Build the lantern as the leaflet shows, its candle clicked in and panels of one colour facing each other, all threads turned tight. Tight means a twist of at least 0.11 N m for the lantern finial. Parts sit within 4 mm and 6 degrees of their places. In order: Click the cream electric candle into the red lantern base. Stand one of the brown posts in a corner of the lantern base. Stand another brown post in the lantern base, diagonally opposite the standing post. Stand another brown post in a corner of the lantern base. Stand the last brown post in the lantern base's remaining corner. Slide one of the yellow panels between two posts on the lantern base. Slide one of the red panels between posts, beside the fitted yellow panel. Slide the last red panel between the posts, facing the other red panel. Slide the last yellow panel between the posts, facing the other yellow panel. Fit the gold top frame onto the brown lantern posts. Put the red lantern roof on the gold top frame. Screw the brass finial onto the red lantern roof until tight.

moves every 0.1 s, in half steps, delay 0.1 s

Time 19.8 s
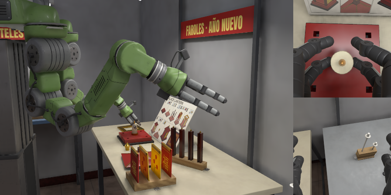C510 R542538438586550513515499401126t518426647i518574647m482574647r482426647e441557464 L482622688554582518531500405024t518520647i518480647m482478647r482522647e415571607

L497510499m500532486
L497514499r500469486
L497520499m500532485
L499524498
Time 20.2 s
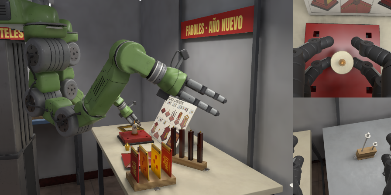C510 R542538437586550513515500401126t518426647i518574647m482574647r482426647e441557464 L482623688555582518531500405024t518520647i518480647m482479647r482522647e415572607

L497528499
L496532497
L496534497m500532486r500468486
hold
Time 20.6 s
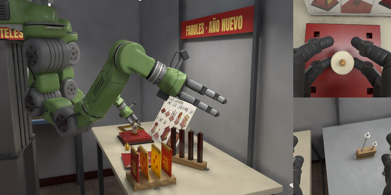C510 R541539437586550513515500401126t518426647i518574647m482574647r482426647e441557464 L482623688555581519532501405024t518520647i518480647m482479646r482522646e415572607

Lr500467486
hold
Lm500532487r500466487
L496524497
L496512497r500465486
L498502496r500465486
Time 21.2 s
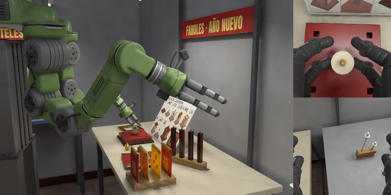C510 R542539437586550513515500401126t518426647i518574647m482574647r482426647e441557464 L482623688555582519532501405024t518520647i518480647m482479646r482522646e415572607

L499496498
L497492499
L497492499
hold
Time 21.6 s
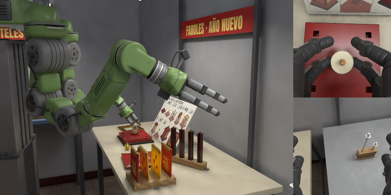C510 R542538438586550513515499401126t518426647i518574647m482574647r482426647e442557464 L482623688554582518531500405024t518520647i518480647m482479647r482522647e415571607

Lm500534485r500465484
hold
Lr500465483
Lm500534484
Lt500505500i500495500m500529486r500470485
Lt500511500i500489500m500523488r500476487
Lt500513500i500487500m500518490r500481488
Lm500516490r500483489
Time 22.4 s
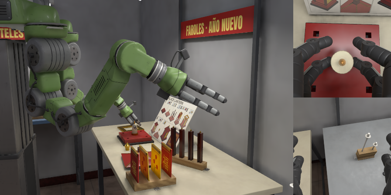C510 R542538438586550513515499401126t518426647i518574647m482574647r482426647e441557464 L482622688554582518531500405033t518525647i518476647m482479647r482522647e415571606

Lm500513492r500485491
Lm500511494r500487493
Lm500509495r500489494
Lm500507496r500491495
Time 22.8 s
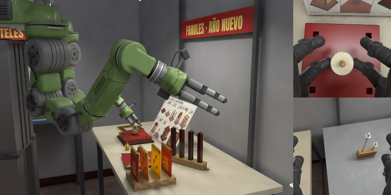C510 R542538438586550513515499401126t518426647i518574647m482574647r482426647e441557464 L482623688555582518531500405051t518534647i518467647m482478644r482522644e415571606

Lm500505498r500493497
Lm500503499r500495498
Lm500501500r500497499
Lm500499500r500499500
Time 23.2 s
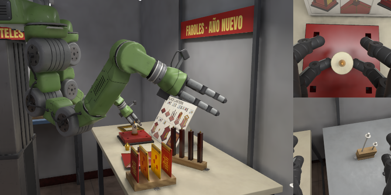C510 R542538438586550513515499401126t518426647i518574647m482574647r482426647e441557464 L482622688555582518531500405052t518534647i518466647m482477644r482523643e415571606

Lm500497501r500500501
Lm500496502r500502502
Lm500493502r500504502
Lm500492502r500506502
Lr500507501
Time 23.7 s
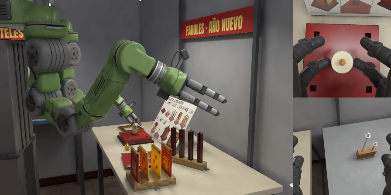C510 R542538438586550513515499401126t518426647i518574647m482574647r482426647e441557464 L482622688554582518531500405052t518534647i518466647m482473645r482526645e415571606

Lm500496501r500506501
L497494499
L496474495
L496450491
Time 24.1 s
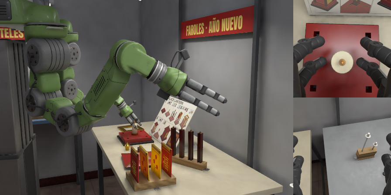C510 R542538438586550513515499401126t518426647i518574647m482574647r482426647e441557464 L481622688554582518531500405052t518534647i518466647m482467647r482532646e415571607

L504432476499502498500r500501500
L514424458499506498500t500497500i500503500m500503500r500497500
L529436438501514497500t500491500i500509500m500509500r500492500
L543452422502524495500t500495499i500507499m500507499r500493499
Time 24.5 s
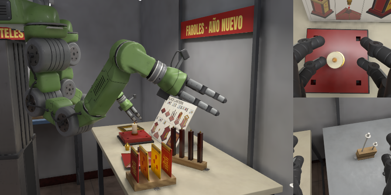C510 R542538438586550513515499401126t518426647i518574647m482574647r482426647e441557464 L483609683555582517530500405051t518534647i518467647m482467647r482533647e414569604

L551464415501528493500t500478493i500531489m500531489r500469489
L554468413500530491500t500497500i500503500m500503500r500497500
L554472413498530492500t500499502i500499502m500499502r500501502
L554472413498530492500
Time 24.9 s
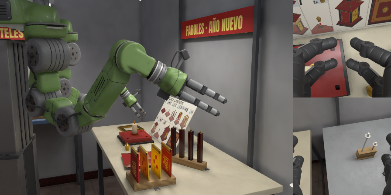C510 R542538437586550513515499401126t518426647i518574647m482574647r482426647e441557464 L493600666561579508512501401014t518517643i518487642m482488642r482512642e414568597

L554470413498530492500t500501501
L554470413498528492500
L554470413498528492500
L553472414498530492500
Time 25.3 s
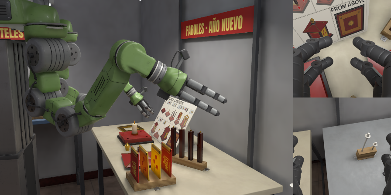C510 R542538438586550513515499401126t518426647i518574647m482574647r482426647e441557464 L505594647565576495491500400029t518523647i518478647m482478647r482522647e415567594

L553470416496530491500
L553470416496528491500
L553472416497528493500
L553476414497528493500
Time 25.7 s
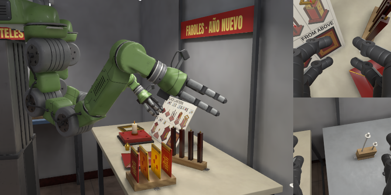C510 R542538437586550513515499401126t518426647i518574647m482574647r482426647e441557464 L517588628567572480471500404029t518523647i518477647m482478647r482522647e419565593

L554480413497528493500
L554484413496528491500
L553490416497528493500
L551500421495526494500
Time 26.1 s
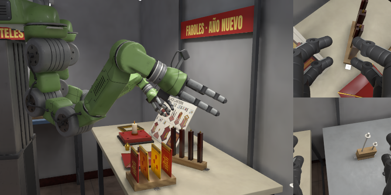C510 R542538437586550513515499401126t518426647i518574647m482574647r482426647e441557464 L529584609564568465452500412029t518523647i518477647m482478647r482522647e425563593

L544512433495522494500
L535522446496518495500
L525528464
L517528479
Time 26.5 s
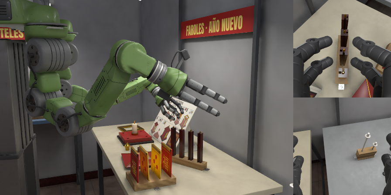C510 R542539437586550513515500401126t518426647i518574647m482574647r482426647e441557464 L539586594560565452438500422029t518523647i518477647m482478647r482522647e433563593

L507518490
hold
hold
L496500502
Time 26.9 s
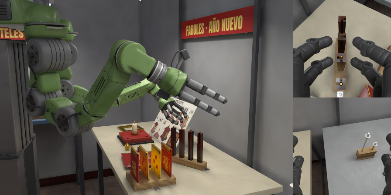C510 R542538437586550513515500401126t518426647i518574647m482574647r482426647e441557464 L542590591559564452437500422029t518523647i518477647m482478647r482522647e434564593

hold
hold
L497500504
hold
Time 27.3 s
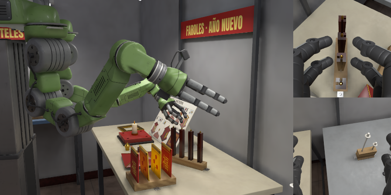C510 R542538437586550513515500401126t518426647i518574647m482574647r482426647e441557464 L542590591560564452437500422029t518523647i518477647m482478647r482522647e434564593

hold
hold
L503514496
L509530491
L512540488
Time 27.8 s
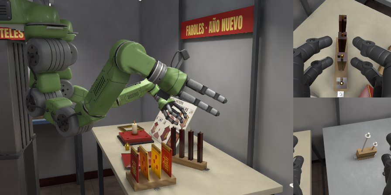C510 R542538437586550513515500401126t518426647i518574647m482574647r482426647e441557464 L542591591560564452437500422029t518523647i518477647m482478647r482522647e434564593

L512540488
L509532491
L506522493
L500514496
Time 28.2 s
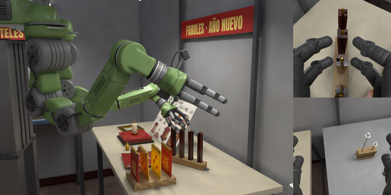C510 R542539437586550513515500401126t518426647i518574647m482574647r482426647e441557464 L545599588559564452437500422029t518523647i518477647m482478647r482522647e436566592

hold
hold
Lt500497500i500503500m500503500r500497500
Lt500495500i500505500m500505500r500495500
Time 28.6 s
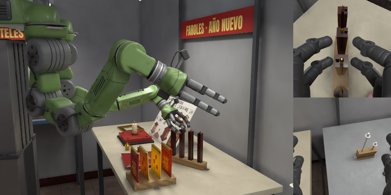C510 R542538437586550513515500401126t518426647i518574647m482574647r482426647e441557464 L545601588560564452437500422029t518522647i518477647m482478647r482522647e436567592

Lt500495500i500505500m500505500
Lt500495500i500505500m500506500r500495500
Lt500495500i500505500m500505500r500495500
Lt500495500i500505500m500506500r500495500
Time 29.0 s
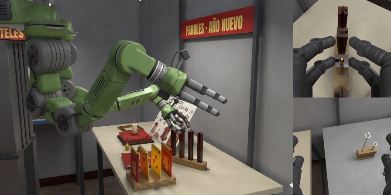C510 R542538437586550513515500401126t518426647i518574647m482574647r482426647e441557464 L545601588560564452437500422017t518516647i518483647m482483647r482517647e436567592

Lt500495500i500505500m500501500r500500499
Lt500495500i500505500m500500499r500500499
Lt500495500i500505500
L498498501t500495500i500505500
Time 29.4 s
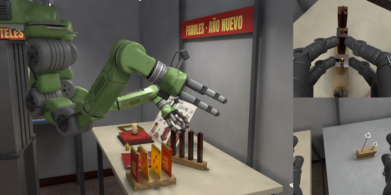C510 R542538437586550513515500401126t518426647i518574647m482574647r482426647e441557464 L545601588560564452437500422005t518510647i518489647m482483647r482518647e436567592

Lt500495500i500506500
Lt500499499i500502499m500503499
Lt500495497i500509495m500511496r500490497
Lt500493496i500511494m500513495r500488496
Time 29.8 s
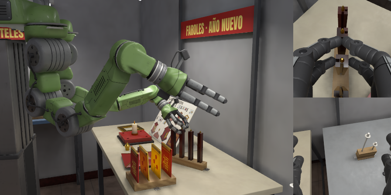C510 R542538437586550513515500401126t518426647i518574647m482574647r482426647e441557464 L545601588560564452437500422000t518506647i518492647m482484647r482517647e436566592

Lr500487496
Lt500498499i500503499m500504499r500496499
hold
Lt500499499i500502499
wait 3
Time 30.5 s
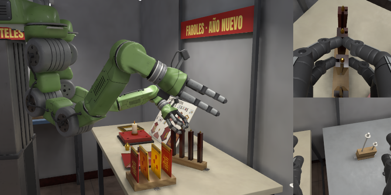C510 R542538437586550513515500401126t518426647i518574647m482574647r482426647e441557464 L545601588560564452437500422000t518506646i518493646m482484647r482517647e436566592

Lt500498499
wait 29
L498492501
L498484501
L498474501
L496468502
L496466500
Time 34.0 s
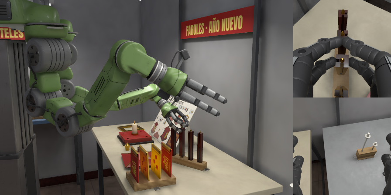C510 R542538437586550513515500401126t518426647i518574647m482574647r482426647e441557464 L546598588560564452437500422000t518506646i518493646m482484647r482517647e436566592

L497466499
L498478501
hold
hold
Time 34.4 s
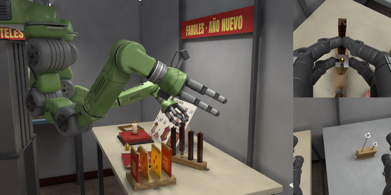C510 R542538437586550513515500401126t518426647i518574647m482574647r482426647e441557464 L545592588560564452437500422000t518506646i518493646m482484647r482517647e436564592

hold
hold
L497498499
hold
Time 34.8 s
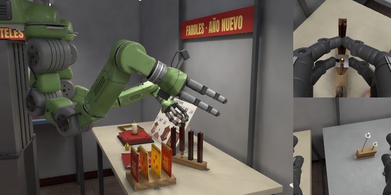C510 R542538437586550513515500401126t518426647i518574647m482574647r482426647e441557464 L545592588560564452437500422000t518506646i518493646m482484647r482517647e436564592

L497496499
hold
hold
hold
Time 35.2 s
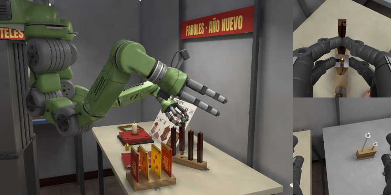C510 R542538437586550513515500401126t518426647i518574647m482574647r482426647e441557464 L545592588560564452437500422000t518506646i518493646m482484647r482517647e436564592

hold
hold
hold
hold
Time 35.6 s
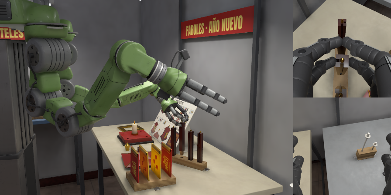C510 R542538437586550513515500401126t518426647i518574647m482574647r482426647e441557464 L545592588560564452437500422000t518506646i518493646m482484647r482517647e436564592

hold
hold
hold
hold
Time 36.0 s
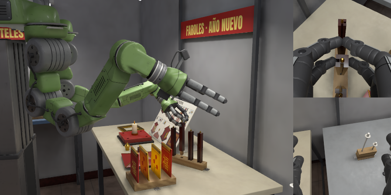C510 R542538437586550513515500401126t518426647i518574647m482574647r482426647e441557464 L545592588560564452437500422000t518506646i518493646m482484647r482517647e436564592

hold
hold
hold
hold
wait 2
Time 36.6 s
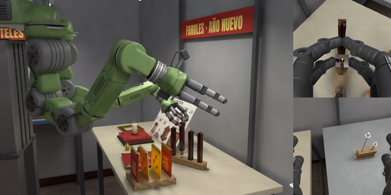C510 R542538437586550513515500401126t518426647i518574647m482574647r482426647e441557464 L545592588560564452437500422000t518506646i518493646m482484647r482517647e436564592

hold
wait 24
L498480510
L495460522
L491454546502490499500
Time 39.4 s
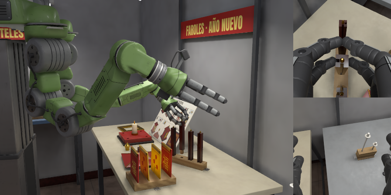C510 R542538437586550513515500401126t518426647i518574647m482574647r482426647e441557464 L545589589560564452437500422000t518506646i518493646m482484647r482517647e436563592

L486460570500480500500
L482468585500474500500
L477476592500472500500
L469484594500470500500
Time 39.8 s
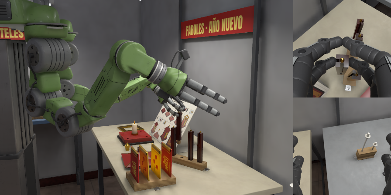C510 R542538437586550513515500401126t518426647i518574647m482574647r482426647e441557464 L543582605566564461449500414000t518506646i518493646m482484647r482517647e435561595

L464488594500470500500
L461492591502470499500
L457494588502470499500
L455498587500470500500
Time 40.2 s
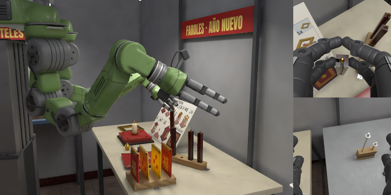C510 R542538438586550513515500401126t518426647i518574647m482574647r482426647e441557464 L535580625573564477469500405000t518506646i518493646m482484647r482517647e429561598

L453498588500470500500
L451498589500470500500
L452500586500470500500
L449502585500470500500
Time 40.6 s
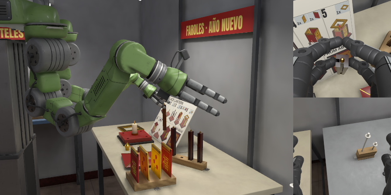C510 R542538437586550513515500401126t518426647i518574647m482574647r482426647e441557464 L526579644577564493491500400000t518506646i518493646m482484647r482517647e424562599

L447504584500470500500
L443504582502470499500
L441508578503470501500
L440512570501472502500
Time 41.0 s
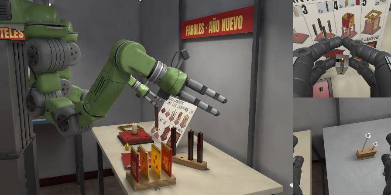C510 R542538438586550513515499401126t518426647i518574647m482574647r482426647e441557464 L514581663577564510513500401000t518506646i518493646m482484647r482517647e420563600

L440518561500474500500
L448526549500476500500
L459534535500482500500
L474534521
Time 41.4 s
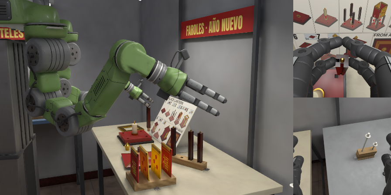C510 R542538438586550513515499401126t518426647i518574647m482574647r482426647e441557464 L503585675573564523530499405000t518506646i518493646m482484647r482517647e416565599

L487534510501496502500
L495520503
L497506499
hold
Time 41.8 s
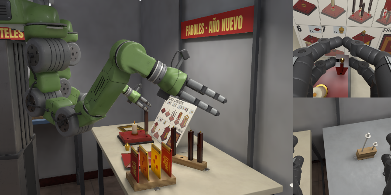C510 R542538438586550513515499401126t518426647i518574647m482574647r482426647e441557464 L500591678572564525533500406000t518506646i518493646m482484647r482517647e414567598

hold
hold
hold
hold
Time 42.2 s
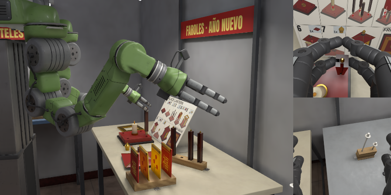C510 R542538438586550513515499401126t518426647i518574647m482574647r482426647e441557464 L500591677572564525533500406000t518506646i518493646m482484647r482517647e414567598

hold
hold
hold
hold
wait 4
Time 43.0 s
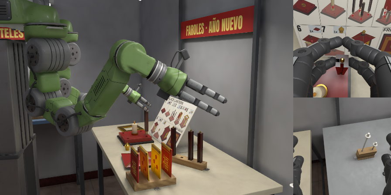C510 R542538438586550513515499401126t518426647i518574647m482574647r482426647e441557464 L500591677572564525533500406000t518506646i518493646m482484647r482517647e414567598

hold
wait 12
L498502501
L498506501
L497508499
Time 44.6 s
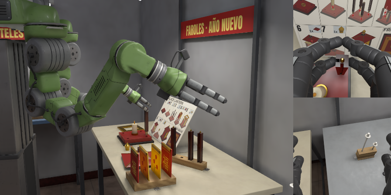C510 R542538438586550513515499401126t518426647i518574647m482574647r482426647e441557464 L500592677572565525533500406000t518506646i518493646m482484647r482517647e414567598

L499506498
L499506498
L497506499
L497508499
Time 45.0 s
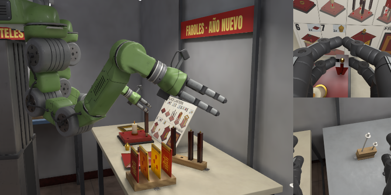C510 R542538438586550513515499401126t518426647i518574647m482574647r482426647e441557464 L500594677572564525533500406000t518506646i518493646m482484647r482517647e414567598

L498508501
L498510501
L497512499
L497516499
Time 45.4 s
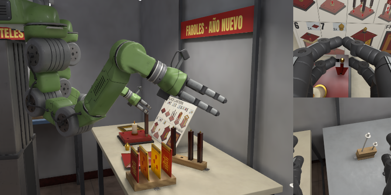C510 R542538438586550513515499401126t518426647i518574647m482574647r482426647e441557464 L500596677572564525533500406000t518506646i518493646m482484647r482517647e414568598

L497516499
L498516501
L498514501
hold
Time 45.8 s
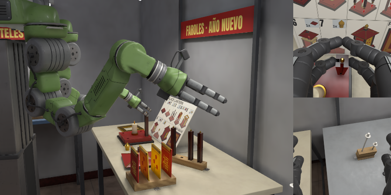C510 R542538438586550513515499401126t518426647i518574647m482574647r482426647e441557464 L500600677572564525533500406000t518506646i518493646m482484647r482517647e414569597

L497502499
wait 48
Lt500499500i500502499m500504499
Lt500506500i500495500m500500499r500500499
Lt500513501i500487501m500495500r500504500
